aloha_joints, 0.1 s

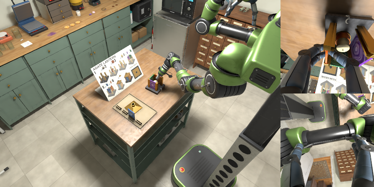R joints -4 77 128 -3 115 2, 275 -203 1552, 0 0 -100, 100 0 0, 126, tips 0 -75 146, 12 74 147, -12 74 147. L joints -32 39 48 -38 -94 -39, 680 -40 957, 42 -6 -91, -17 98 -14, 0, tips 0 10 144, 12 -6 146, -12 -7 146. Torso joints 756. Base. Camera -106 806 2025, 52 -42 -74, -66 -75 -3
[-0.552, 0.678, 0.830, -0.660, -1.644, -0.673, 0.00, 0.000, 0.010, 0.144, 0.012, -0.006, 0.146, -0.012, -0.007, 0.146, -0.072, 1.344, 2.242, -0.051, 2.000, 0.035, 1.00, 0.000, -0.075, 0.146, 0.012, 0.074, 0.147, -0.012, 0.074, 0.147, 0.756, 0.000, 0.000, 0.000]

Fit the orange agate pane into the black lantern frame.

[-0.552, 0.679, 0.829, -0.660, -1.643, -0.673, 0.04, 0.000, 0.013, 0.144, 0.012, -0.010, 0.146, -0.012, -0.011, 0.146, -0.072, 1.344, 2.242, -0.051, 2.001, 0.034, 1.00, 0.000, -0.075, 0.146, 0.012, 0.074, 0.147, -0.012, 0.074, 0.147, 0.756, 0.000, 0.000, 0.000]
